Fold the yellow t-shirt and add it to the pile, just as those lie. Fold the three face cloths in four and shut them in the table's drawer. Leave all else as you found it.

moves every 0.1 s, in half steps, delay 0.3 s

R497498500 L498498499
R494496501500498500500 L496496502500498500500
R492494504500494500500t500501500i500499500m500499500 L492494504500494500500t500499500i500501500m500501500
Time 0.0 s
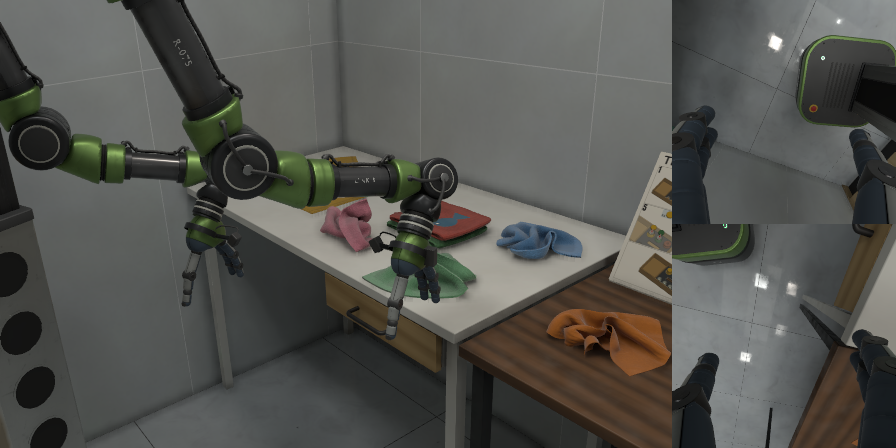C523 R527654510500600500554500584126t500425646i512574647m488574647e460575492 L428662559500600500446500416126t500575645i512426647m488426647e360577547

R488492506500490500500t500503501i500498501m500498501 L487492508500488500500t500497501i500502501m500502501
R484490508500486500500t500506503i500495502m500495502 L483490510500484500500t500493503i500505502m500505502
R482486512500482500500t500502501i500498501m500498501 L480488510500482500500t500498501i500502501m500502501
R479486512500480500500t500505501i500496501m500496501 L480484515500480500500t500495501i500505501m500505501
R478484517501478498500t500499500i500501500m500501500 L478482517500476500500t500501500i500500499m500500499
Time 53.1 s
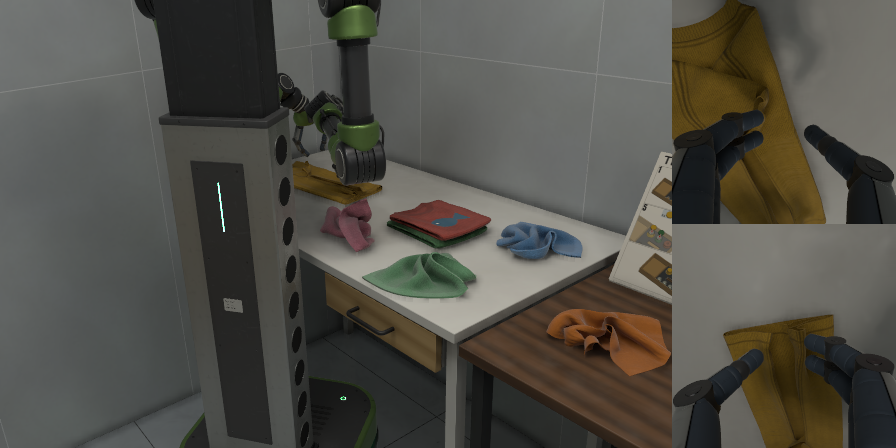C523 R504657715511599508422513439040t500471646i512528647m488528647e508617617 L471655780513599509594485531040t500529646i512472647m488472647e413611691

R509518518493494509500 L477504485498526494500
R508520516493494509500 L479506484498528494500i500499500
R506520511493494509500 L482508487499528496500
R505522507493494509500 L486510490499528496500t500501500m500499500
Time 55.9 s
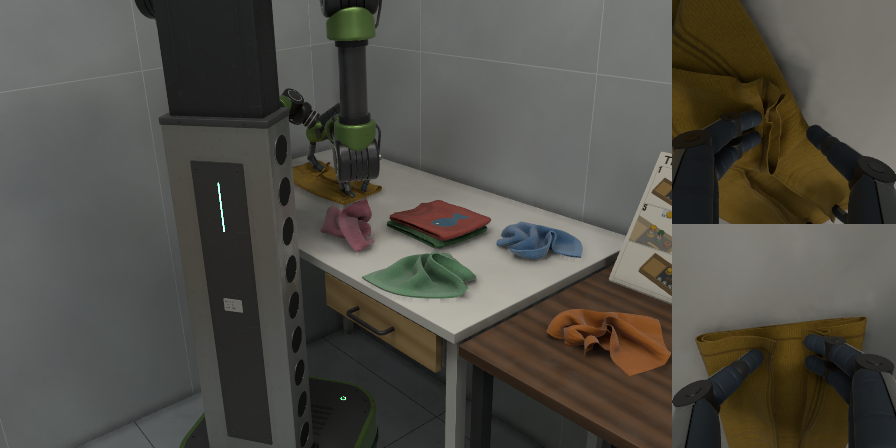C523 R505671720499600499426498433040t500471645i512528647m488528647e505617623 L484667773522598498597478492044t500531646i512470647m488470647e417608698

Ri500501500 L503466497
L501472497
L499482498
hold
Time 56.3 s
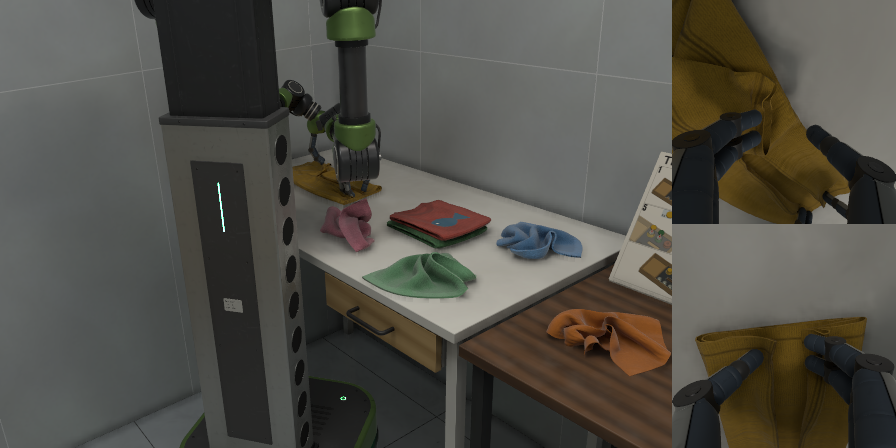C523 R505671720499600499426498433040t500471645i512528647m488528647e505617623 L485660773522598498597478492044t500531646i512470647m488470647e418608697

hold
hold
R499496498m500501500 L496498501500498500500t500501500i500499500m500499500
R499492498t500499500i500502500m500502500 L491498504499494503500t500503500i500497500m500497500
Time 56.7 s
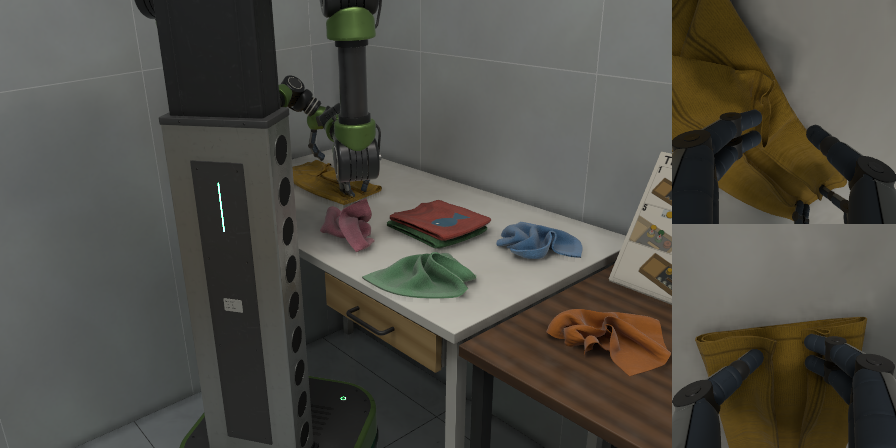C523 R505671720499600499426498433040t500471645i512528646m488528647e505617623 L485657772522598498597478492044t500531646i512470647m488470647e418608697

R499486498 L484498504500490504500
R499482498t500498500i500502500m500502500 L481498505500488504500t500503500i500497500m500497500
R499478498 L475500507500486506500t500503500i500497500m500497500
R497476499t500497500i500502500m500503500 L472500511498484507500t500503500i500496500m500497500
R496480501i500502500m500502500 L470500511499482509500t500504500i500495500m500496500
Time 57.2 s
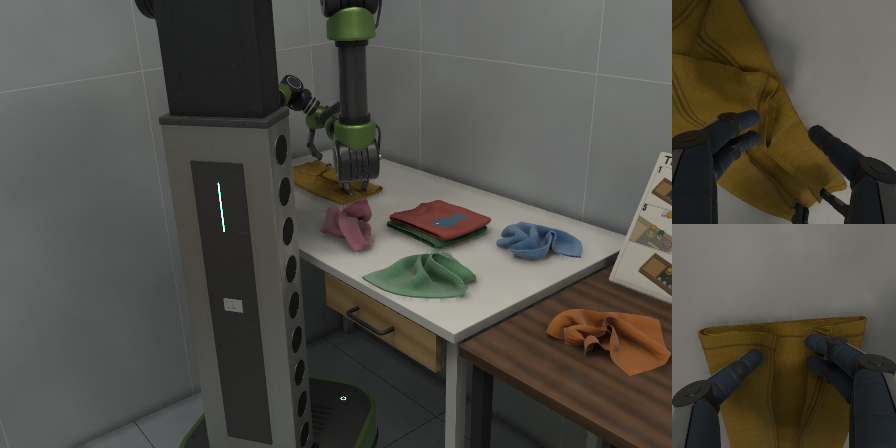C523 R505669720499600499426498433042t500470645i512529646m488529647e505617623 L484657773520598499598480496049t500533646i512468647m488468647e417608697

R497486503t500496500i500504500m500504500 L470502511499480509500
R494492507500502500500t500494500i500506500m500505500 L470504511499478509500t500505500i500495500m500495500
R489496511t500496500i500504500m500504500 L470504511497478510500i500497500
R483498517500502500500t500492500i500508500m500508500 L472504511497478510500t500505500i500495500m500494500
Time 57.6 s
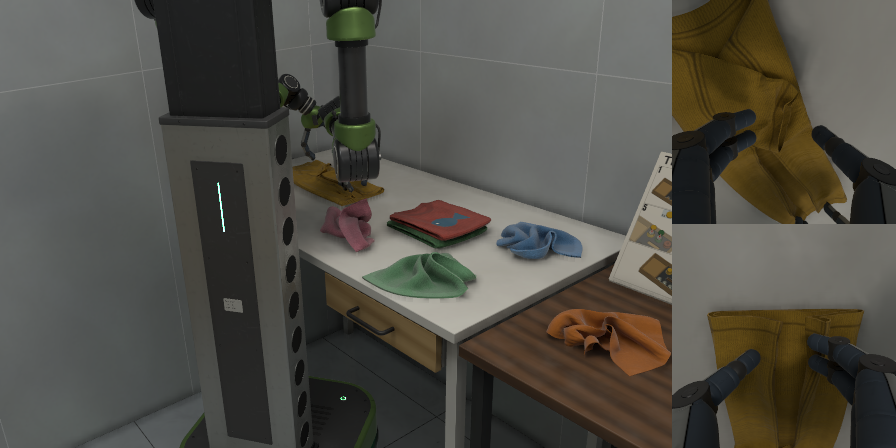C523 R505666720499600499426498433046t500468645i512531646m488531647e505617624 L479657775517599500599483505055t500536646i512464647m488465647e416609696

R480500520500502500500t500496500i500504500m500504500 L472504511499480509500
R479500523500504500500t500490500i500510500m500510500 L474506510499480509500t500505500i500494500m500494500
R479500523t500497500i500504500m500504500 L475508507499478509500i500496500
R482500520502504499500t500490500i500511500m500511500 L477508507499478509500t500506500i500494500m500495500
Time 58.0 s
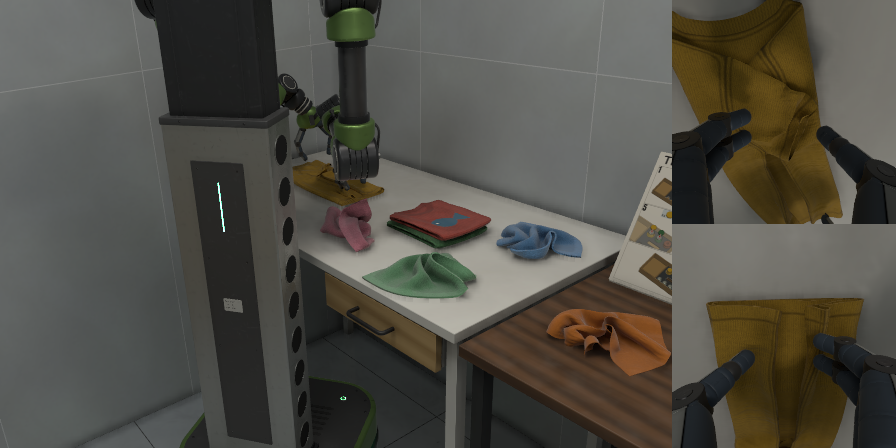C523 R503665723499600499425498434060t500461646i512538647m488538647e505617626 L473658778510599500598490520066t500542646i512459647m488459647e415609696

R483500517t500496500i500504500m500504500 L478510508500478511500m500496500
R489504511t500493500i500507500m500507500 L478510508500480511500t500506500i500494500m500494500
R490510508 L479514508499480509500
R493516505t500496500i500504500m500504500 L479524508498486507500t500504500i500496500m500496500
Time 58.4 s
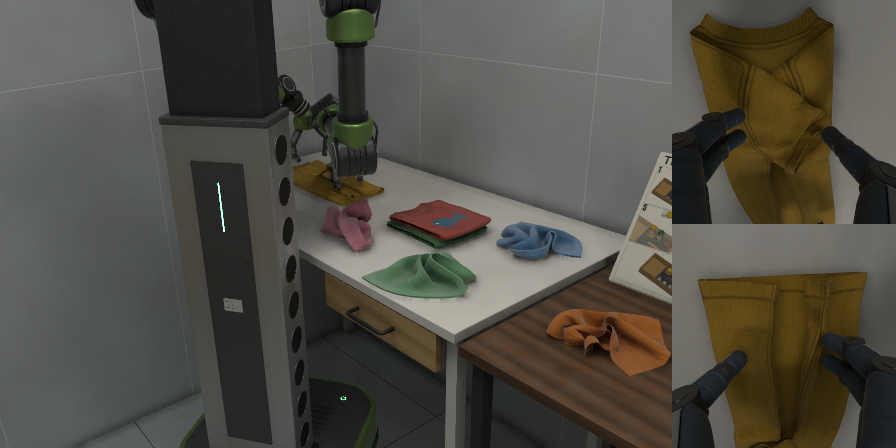C523 R500665727499600499424499435073t500454646i512545647m488545647e504617631 L469660779505600500595495531075t500546646i512454647m488454647e414610695

R494520502t500497500i500503500m500503500 L481536505i500497500m500497500
R496520501 L486540503
R496520501 L492540501
R497516499 L497532499
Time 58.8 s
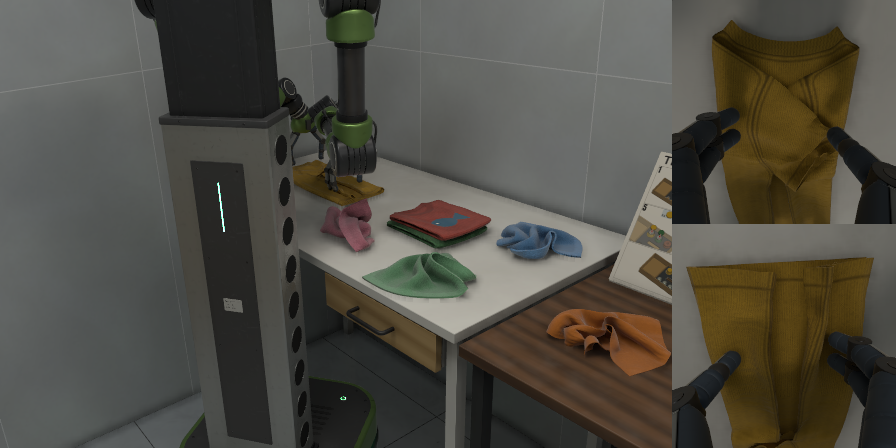C523 R498668729499600499424499436087t500447646i512551647m488551647e503617633 L465664781499600499590501543087t500553646i512448647m488449647e414610695

R499512498 L499524498
hold
hold
Lt500501500
